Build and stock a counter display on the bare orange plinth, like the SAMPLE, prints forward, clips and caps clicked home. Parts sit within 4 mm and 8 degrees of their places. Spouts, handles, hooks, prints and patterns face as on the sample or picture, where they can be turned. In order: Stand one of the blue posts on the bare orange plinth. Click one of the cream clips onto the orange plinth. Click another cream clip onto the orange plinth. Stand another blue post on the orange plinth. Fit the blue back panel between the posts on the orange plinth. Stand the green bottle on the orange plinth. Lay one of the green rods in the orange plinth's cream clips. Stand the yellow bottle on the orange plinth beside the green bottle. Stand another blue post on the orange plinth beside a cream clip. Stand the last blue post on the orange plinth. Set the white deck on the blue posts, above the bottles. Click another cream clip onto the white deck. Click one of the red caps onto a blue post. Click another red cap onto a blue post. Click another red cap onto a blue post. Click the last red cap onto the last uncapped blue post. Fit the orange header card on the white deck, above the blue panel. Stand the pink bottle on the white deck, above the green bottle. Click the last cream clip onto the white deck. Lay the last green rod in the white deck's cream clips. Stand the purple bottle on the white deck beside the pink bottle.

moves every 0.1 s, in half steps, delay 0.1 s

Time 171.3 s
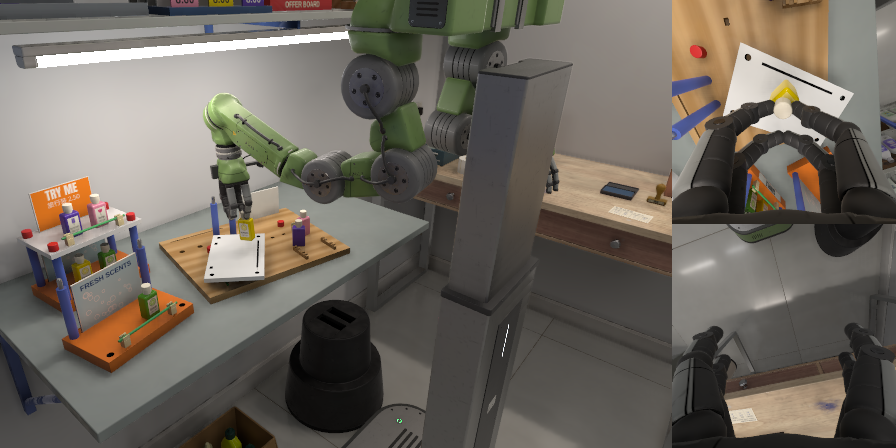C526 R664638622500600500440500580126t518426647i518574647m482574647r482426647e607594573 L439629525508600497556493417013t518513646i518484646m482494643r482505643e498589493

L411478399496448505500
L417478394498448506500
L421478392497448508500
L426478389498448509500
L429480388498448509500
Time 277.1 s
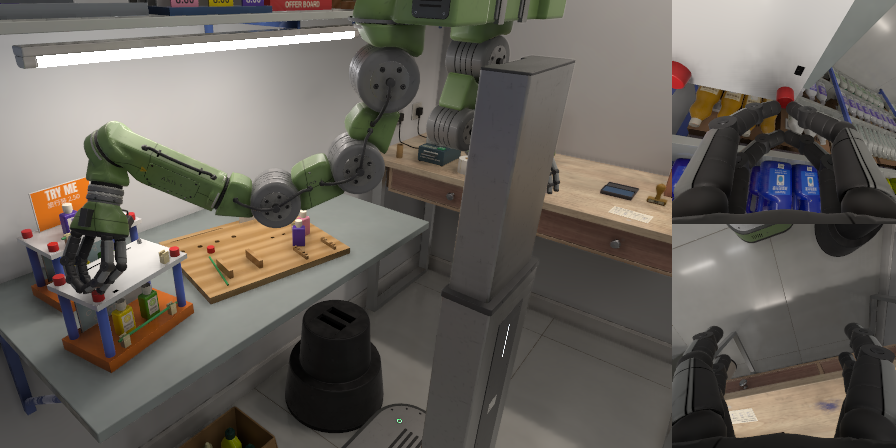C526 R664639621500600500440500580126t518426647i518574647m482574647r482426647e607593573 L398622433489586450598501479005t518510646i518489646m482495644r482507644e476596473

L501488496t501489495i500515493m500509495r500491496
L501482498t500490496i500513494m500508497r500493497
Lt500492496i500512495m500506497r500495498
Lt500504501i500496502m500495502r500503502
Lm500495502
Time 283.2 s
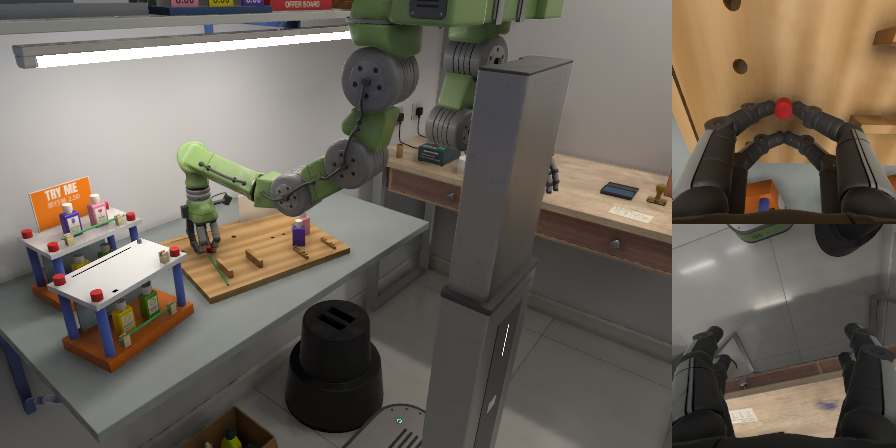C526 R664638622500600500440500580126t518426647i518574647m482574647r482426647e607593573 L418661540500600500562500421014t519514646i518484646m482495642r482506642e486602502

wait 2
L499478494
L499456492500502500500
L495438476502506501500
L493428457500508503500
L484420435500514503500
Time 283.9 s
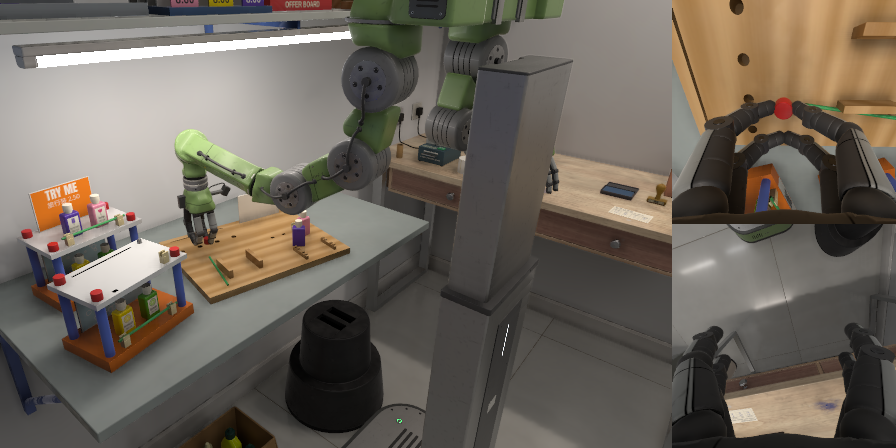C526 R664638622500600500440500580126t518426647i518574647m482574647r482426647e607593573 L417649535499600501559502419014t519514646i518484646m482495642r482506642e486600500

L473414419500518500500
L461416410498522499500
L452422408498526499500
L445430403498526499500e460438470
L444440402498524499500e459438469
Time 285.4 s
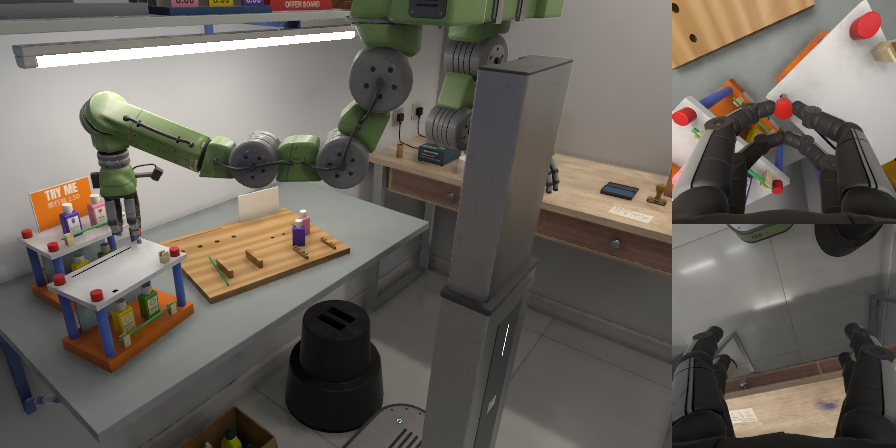C526 R664638621500600500440500580126t518426647i518574647m482574647r482426647e607593573 L393622489500600501529500404014t519514646i518484646m482495642r482506642e467579484

hold
hold
L503500500
L504500501
hold
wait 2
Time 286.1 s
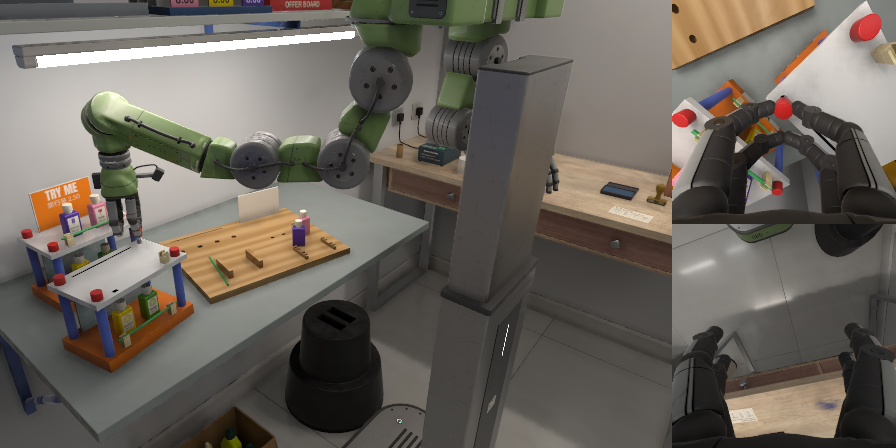C526 R664638621500600500440500580126t518426647i518574647m482574647r482426647e607593573 L393623490500600500529500404014t519514646i518484646m482495642r482506642e468579484

L503504500
L504510498499500502500
L504514498
L503512500
L503512500
L501512498
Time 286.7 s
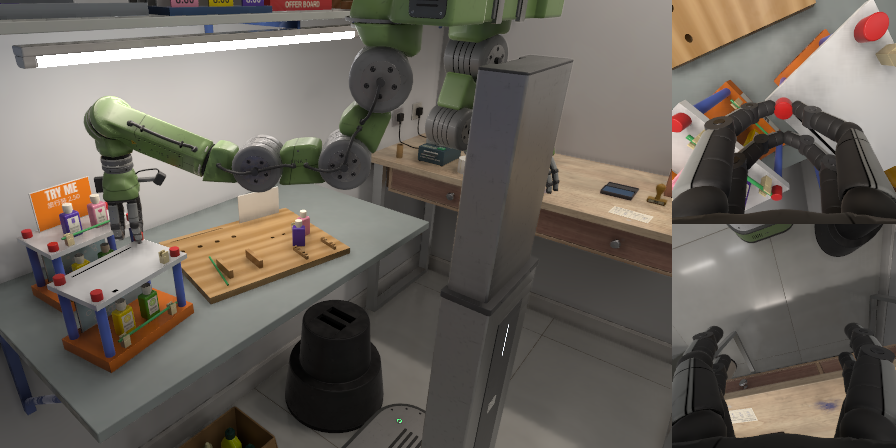C526 R664638621500600500440500580126t518426647i518574647m482574647r482426647e607593573 L393626490500600500529500404014t519514646i518484646m482495642r482506642e468581484

L501508498
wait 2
L503502500t500491497i500514495m500508497r500492497
Lt500501500i500501500m500501500r500499500
L501502498i500499500m500499500r500501500
Lt500501500i500498500m500499500r500501500
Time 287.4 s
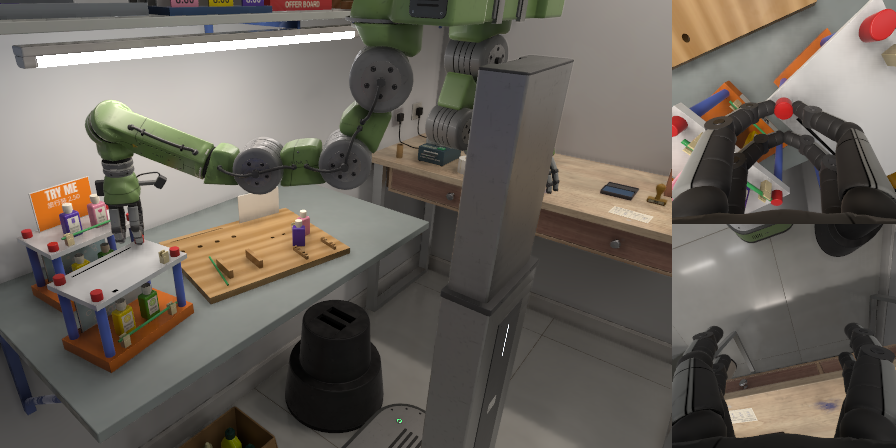C526 R664638621500600500440500580126t518426647i518574647m482574647r482426647e607593573 L393627490499600500529500404016t519516646i518483646m482494643r482507643e468582484

L501502498t500501500i500498500m500498500r500502500
Lt500502500i500498500m500498500r500502500
L501492498t500506500i500495500m500490501r500509501
L501484498i500497500m500488502r500511502
L501474498m500489503r500511503
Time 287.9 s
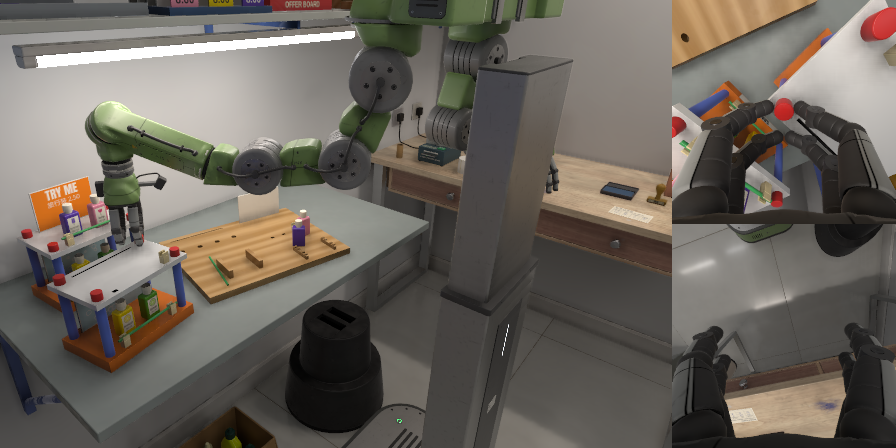C526 R664638621500600500440500580126t518426647i518574647m482574647r482426647e607593573 L393627490499600500529500404024t519520646i518479646m482488643r482512644e468581484

L500472500i500499500m500493502
L498480499m500496501r500504501
Lm500497501r500502501
hold
hold
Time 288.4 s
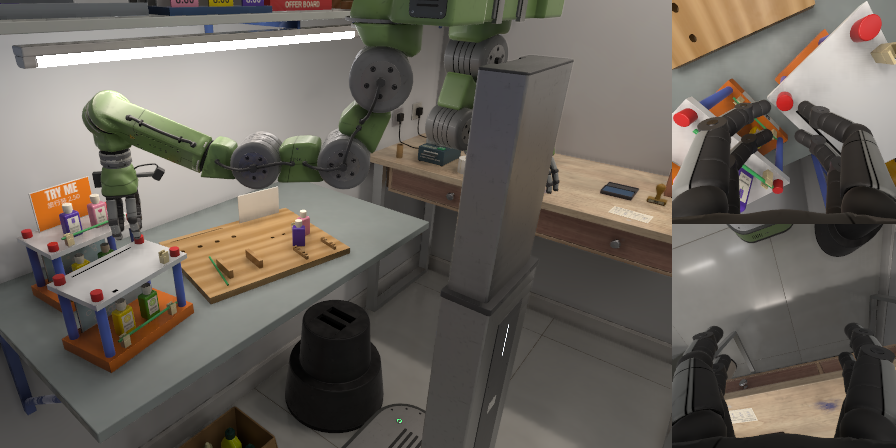C526 R664638621500600500440500580126t518426647i518574647m482574647r482426647e607593573 L393622490500600500529500404028t519522646i518478646m482478646r482522647e468579484

Lt500496500i500505500m500504500r500495500
L503500500
L503502500t500496500m500505500r500495500
L501502498t500496500i500505500m500504500r500495500
L501502498t500496500i500505500m500504500r500495500
Lt500496500i500505500m500504500r500495500
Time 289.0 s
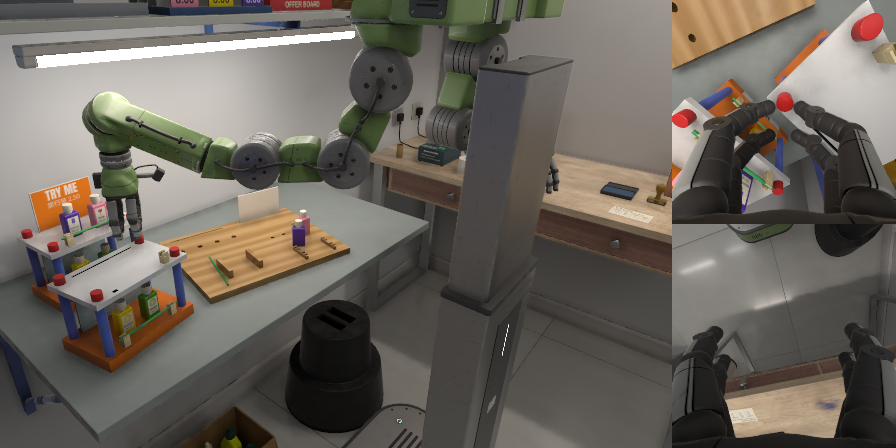C526 R664638621500600500440500580126t518426647i518574647m482574647r482426647e607593573 L393623490499600500529500404016t519516646i518484647m482484646r482515647e468579484

L501502498t500496500i500505500m500504500r500495500
L501502498t500496500i500504500m500504500
Lt500496500m500504500
L504504498t500496499i500507498m500506498r500493498
L504514498500500497500t500499500i500501500m500501500r500499500
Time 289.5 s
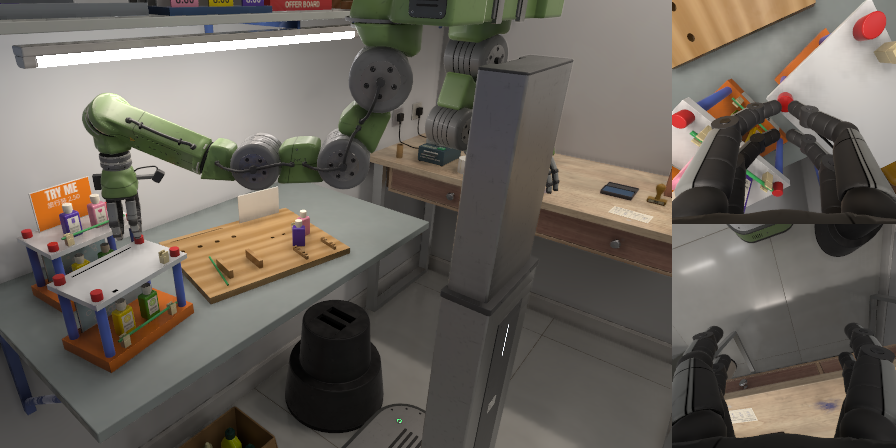C526 R664638621500600500440500580126t518426647i518574647m482574647r482426647e607593573 L393624490499600500529500404005t519511646i518490646m482490646r482509647e468580484

L504524498499500494500t500497499i500505498m500504498r500495498
L502536497499500494500t500494497i500510496m500507497r500492496
L504544495499500494500t500492497i500513495m500511496r500489495
L504546495t500490496i500516494m500512495r500488494
Lt500486494i500521490m500517491r500483491
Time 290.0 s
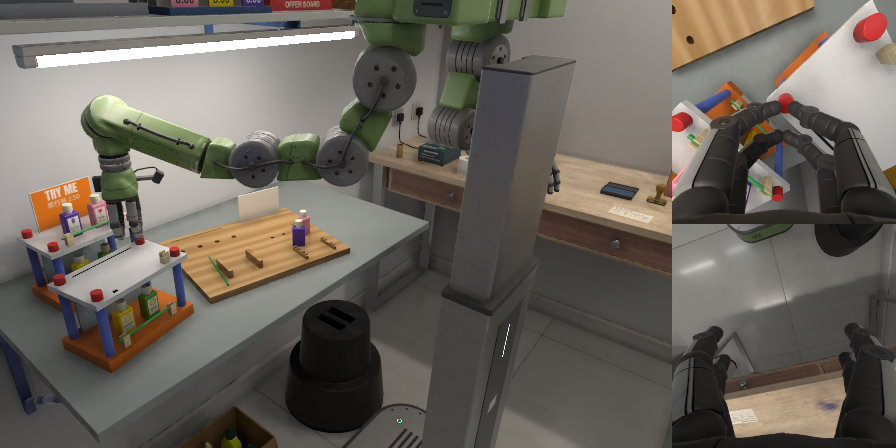C526 R665639622500600500440500580126t518426647i518574647m482574647r482426647e607593573 L393625490502600500529499404005t518511645i518490645m482493645r482505645e465579484

Lt500485493i500523489m500518490r500482490
Li500523490
Lt500484493i500524489m500518490r500481489
L501538496t500483493i500525488m500519489r500480489
L501532496m500520489
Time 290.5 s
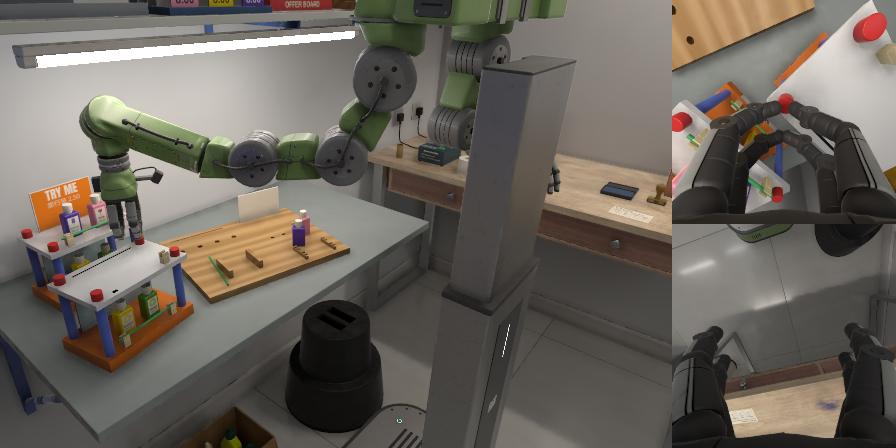C526 R665639621500600500440500580126t518426647i518574647m482574647r482426647e607593573 L393625490503600500529499404005t518511645i518490645m482494644r482505644e465579484

L501524496499500502500
L501514496499500504500
L501502496499500504500
L501492496499500504500t500484493i500524489m500518491r500481490
L501486496t500485493i500522489m500516491r500483491
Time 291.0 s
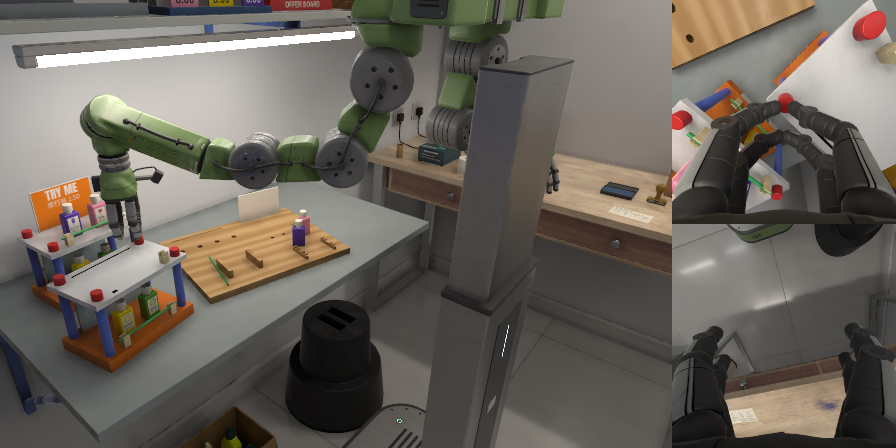C526 R664638621500600500440500580126t518426647i518574647m482574647r482426647e607593573 L393624489501600500529500404004t518511646i518490646m482494644r482505644e467580484

L502482497t500487494i500520490m500514493r500485492
L504486498t500489495i500517492m500512495r500488494
Lt500490495i500515493m500510495r500490495
Lt500491496i500513494m500508496r500491496
Lt500492497i500512495m500507497r500493497
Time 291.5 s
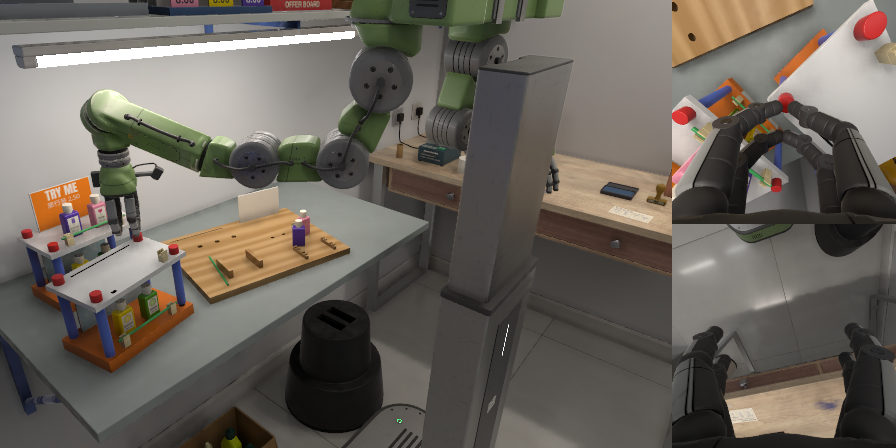C526 R664638621500600500440500580126t518426647i518574647m482574647r482426647e607593573 L393622489500600500529500404004t518511646i518491646m482493645r482505645e467579484

Li500511495
Lt500493497i500510496m500506497r500494497
Lm500506498
Lt500494497i500508496m500504498r500496498
L503502500i500508497
L504506501t500495498i500507497
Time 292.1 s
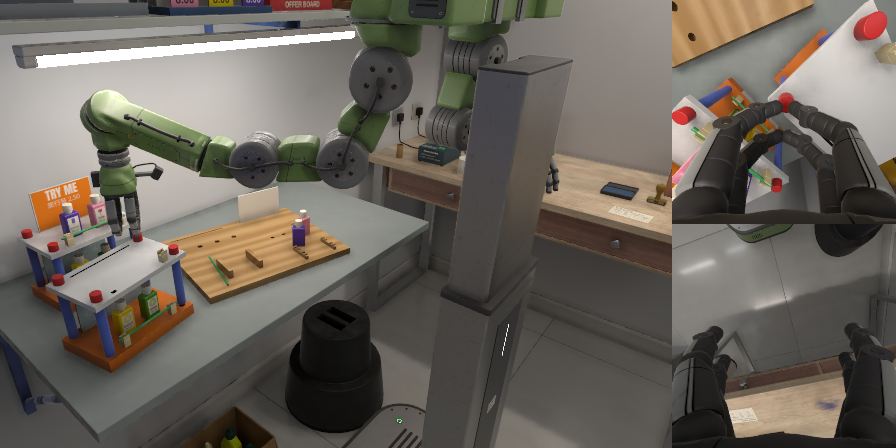C526 R664638621500600500440500580126t518426647i518574647m482574647r482426647e607593573 L393622489500600500529500404004t518511646i518491646m482493645r482505645e467579484

L504508501t500494498i500508497
L503510500
L502510497
L502508497
L504510498
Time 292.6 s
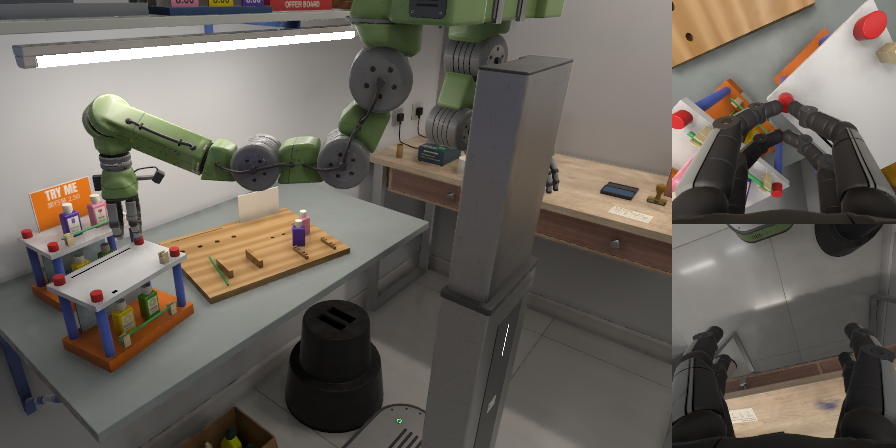C526 R664638621500600500440500580126t518426647i518574647m482574647r482426647e607593573 L393624489500600500529500404004t518511647i518491646m482493645r482505645e468580484

L503510500500500497500t500495498i500507497m500504499
L501510498m500503499r500497499
hold
Lt500496498
L502508497i500507498
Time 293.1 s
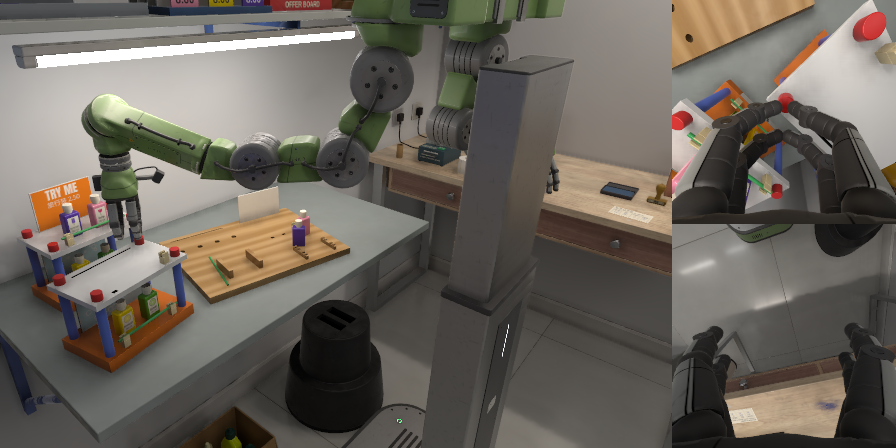C526 R664638622500600500440500580126t518426647i518574647m482574647r482426647e607593573 L393624489501600499529499404004t518511646i518490646m482493645r482506645e467580484

L502506497t500499499i500502499m500499500r500501500
L501502498500500503500t500506500i500494500m500491501r500510501
L501500498t500510500i500488500m500486501r500515501
L503498500t500511501i500487501m500487501r500514501
L503496500t500510501
L503494500t500503500
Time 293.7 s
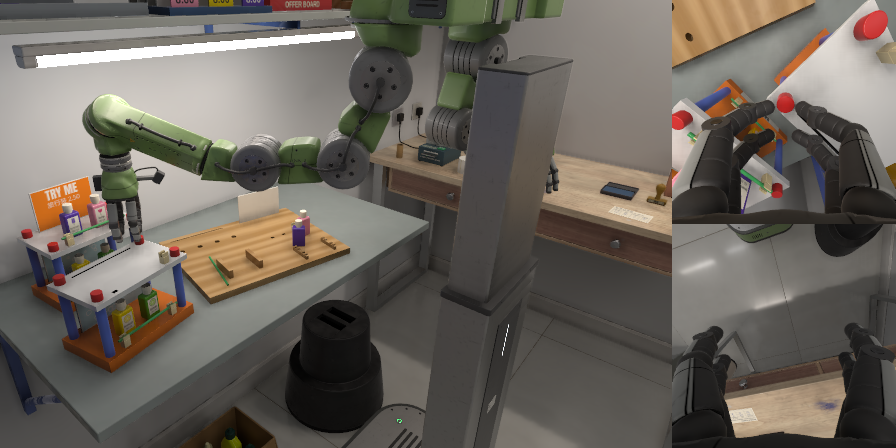C526 R664638621500600500440500580126t518426647i518574647m482574647r482426647e607593573 L393624490500600500529500404027t518522647i518479646m482479646r482520646e468580484

L501494498i500499500r500502500
L501496498
L501496498t500499500
L501494498
hold
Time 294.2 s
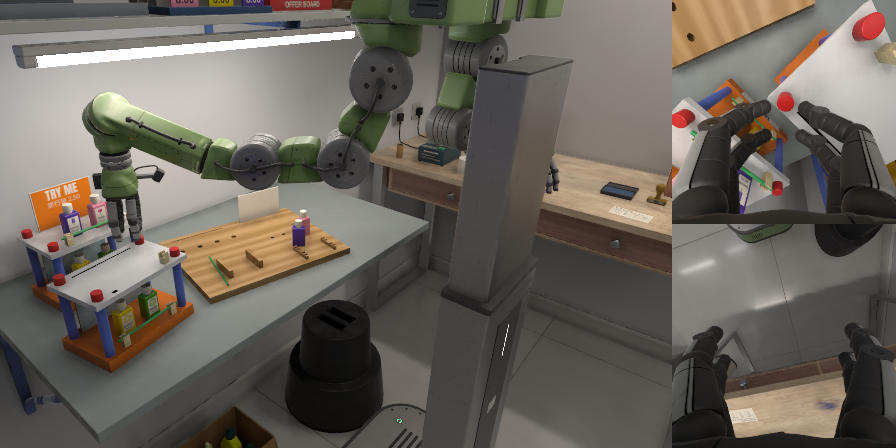C526 R664638621500600500440500580126t518426647i518574647m482574647r482426647e607593573 L393623490500600500529500404028t518522646i518478646m482478646r482522646e467580484

hold
hold
L506486505500504500500t500498499i500503499m500503499r500497499
L510474513499512502500t500494499i500509498m500508498r500492498
L521474536495526504500t500499500i500503500m500502500r500498500
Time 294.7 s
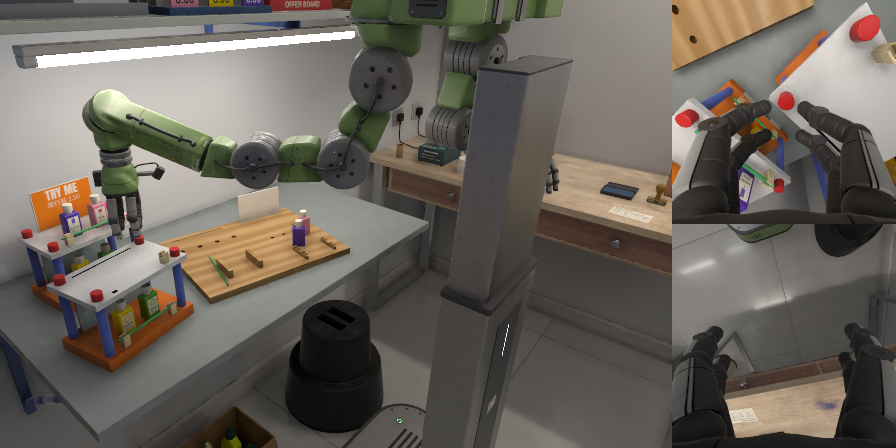C526 R664638621500600500440500580126t518426647i518574647m482574647r482426647e607593573 L394620491499600499525500403023t518520646i518481646m482480646r482519646e468578485

L534482561494544505500t500501501i500498501m500498501r500502501
L547494591490564507500t500503501e549502542
L557504611485578506500
L564512621482586507500
L565514622482588504500
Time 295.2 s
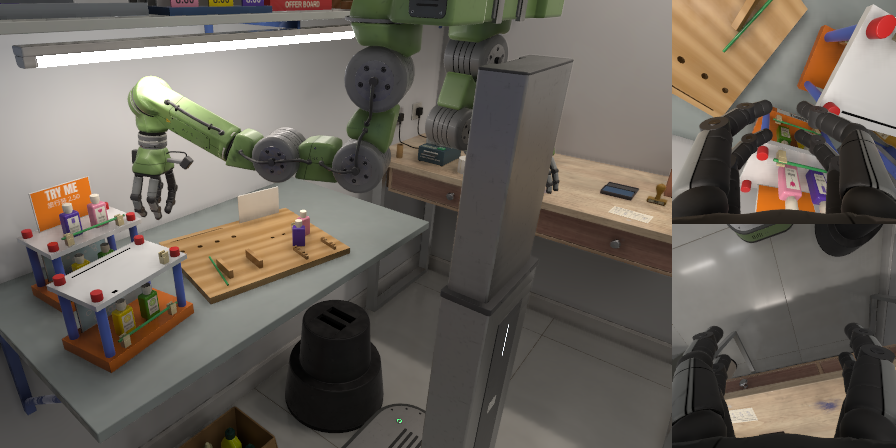C526 R664638621500600500440500580126t518426647i518574647m482574647r482426647e607593573 L406619515490599491467488407026t518521647i518479647m482479646r482521647e481580496

L564514621479588501500
L562512620477588500500
L562512620478586499500
L564512621477586497500
L562512620474584495500
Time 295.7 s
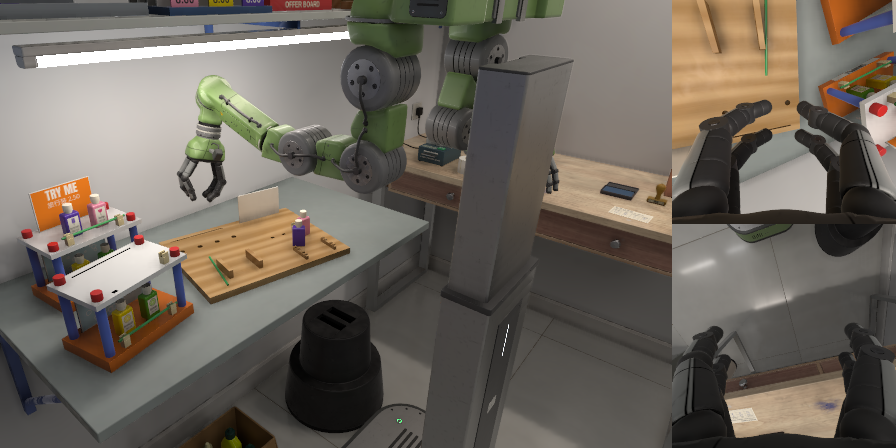C526 R664638622500600500440500580126t518426647i518574647m482574647r482426647e607593573 L422623548479596482410474464026t518521647i518479647m482479647r482521647e492580509

L562514620471584495500
L564516621469584494500e521470571
L562516620468582493500
L562518620466582492500e516472588
L560522616464578491500
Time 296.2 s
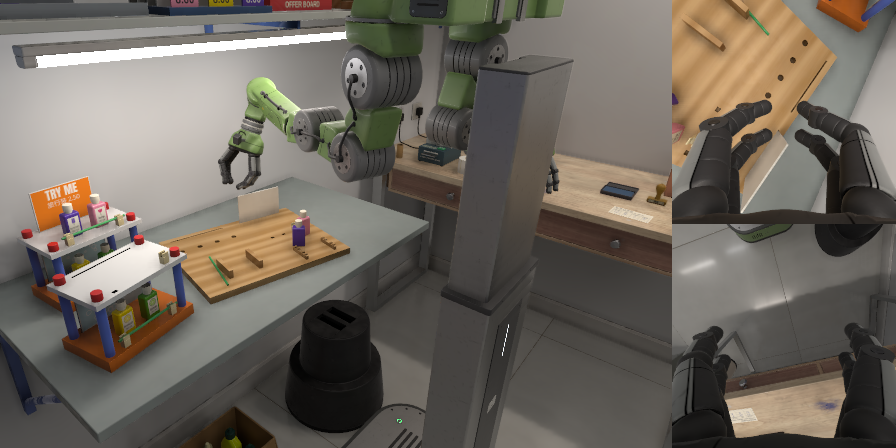C526 R664638622500600500440500580126t518426647i518574647m482574647r482426647e607593573 L438627581467591473412481545026t518521647i518479647m482479647r482521647e497573530

L552524600467566490500
L541524579473554492500
L525528547484534495500
L511526521494516498500
L502516504
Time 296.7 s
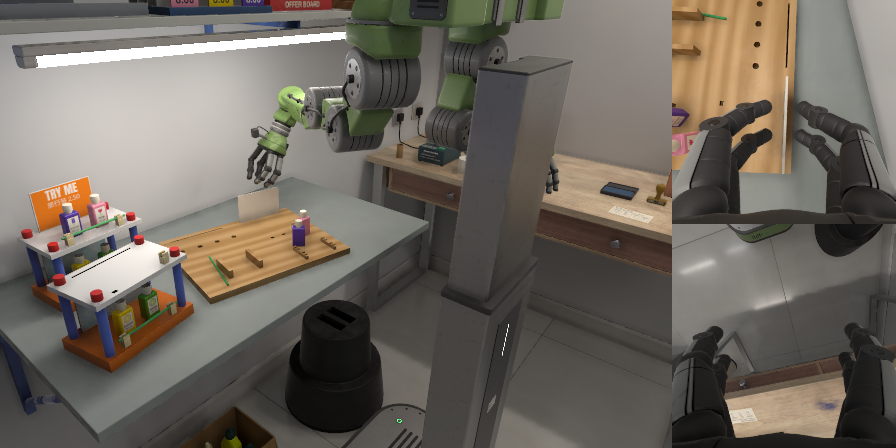C526 R664639622500600500440500580126t518426647i518574647m482574647r482426647e607594573 L448635600460586468438500579026t518521647i518479647m482479647r482521647e500566548

hold
L498498496501500498500
Le499528494
hold
hold
